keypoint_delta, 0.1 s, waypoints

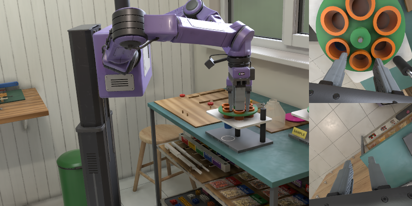R 239 368 1113, 0 100 0, 3 0 100, 32. L 305 478 1405, 0 100 0, 96 0 -27, 52. Base. Camera 634, -2 30 95, 100 7 0

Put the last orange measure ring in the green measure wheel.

R500500500502500501502500501 L502484506488499506515499498
